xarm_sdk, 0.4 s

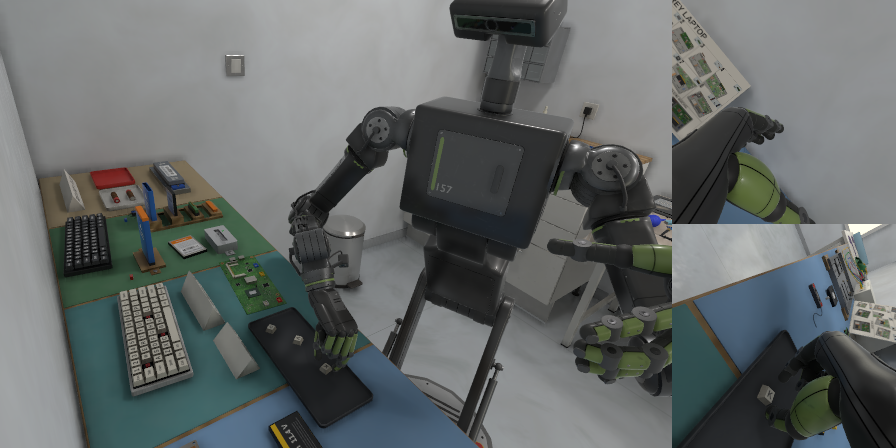R 390 -121 32, 36 -3 -93, 13 99 2, 16, tips 15 25 125, 15 69 125, 6 44 74, -10 40 66, -22 39 59. L 524 201 433, 33 -93 -17, -92 -35 14, 96, tips 15 12 123, 21 -106 124, 4 -106 125, -13 -107 122, -28 -104 102. Base. Camera 895 165 633, -77 -45 -46, -54 84 8
right.set_servo_cartesian([390.2, -120.7, 31.9, 178.6, 21.1, 171.8])
right.set_gripper_position(141)
right.move_thumb(14.6, 25.2, 124.8)
right.move_index(15.5, 68.6, 125.2)
right.move_middle(6.1, 43.7, 74.4)
right.move_ring(-9.9, 39.8, 66.0)
right.move_little(-21.6, 38.8, 59.4)
left.set_servo_cartesian([523.9, 200.8, 433.2, 140.1, -77.0, -29.8])
left.set_gripper_position(850)
left.move_thumb(15.0, 12.0, 123.1)
left.move_index(21.1, -105.6, 124.2)
left.move_middle(4.0, -106.2, 125.3)
left.move_ring(-12.6, -106.9, 121.5)
left.move_little(-28.1, -104.4, 102.2)
base.move(0.0, 0.0, 0.0)

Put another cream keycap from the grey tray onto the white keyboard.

right.set_servo_cartesian([390.2, -120.6, 17.9, 178.6, 21.0, 171.0])
right.set_gripper_position(48)
right.move_thumb(15.2, 32.7, 124.3)
right.move_index(15.5, 62.7, 125.2)
right.move_middle(5.7, 43.9, 74.0)
right.move_ring(-9.9, 39.7, 65.7)
right.move_little(-21.2, 39.3, 59.1)
left.set_servo_cartesian([523.9, 200.9, 433.1, 140.0, -77.1, -29.7])
base.move(0.1, 0.0, 0.0)
